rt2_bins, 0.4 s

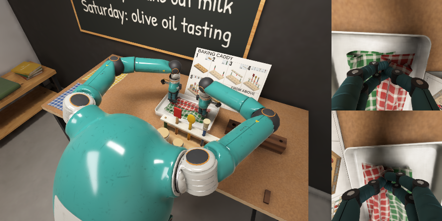R 559 -91 52, 25 1 -97, -97 -5 -25, 0, tips 0 -9 143, 12 4 141, -12 0 146. L 577 106 39, 5 0 -100, 100 4 5, 0, tips 0 4 142, 12 -4 143, -12 -1 146. Base. Camera -197 -290 828, 60 36 -71, 51 -86 0

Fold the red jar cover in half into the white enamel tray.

0 126 128 127 128 130 128 255 128 128 128 128 128 128 128 128 128 125 128 126 129 133 128 254 128 128 128 128 128 128 128 128 128 128 128 128
